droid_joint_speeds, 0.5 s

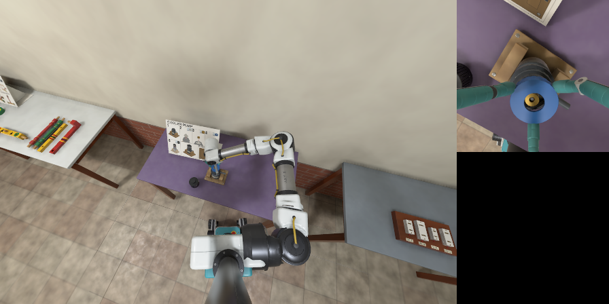R joints 92 12 -114 104 86 -67 -163, 494 73 163, 0 0 -100, -26 -97 0, 51, tips 0 -30 198, 28 17 199, -29 18 200. Torso joints 489. Base. Camera 43 -6 1216, 48 -1 -88, -3 -100 0

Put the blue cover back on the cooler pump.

[-0.01, -0.01, 0.00, -0.02, 0.00, 0.00, 0.00, 0.79, 0.000, 0.000, 0.000, -0.002, 0.002, 0.000, 0.000, 0.000, 0.000, 0.000, 0.000, 0.000, 0.000]
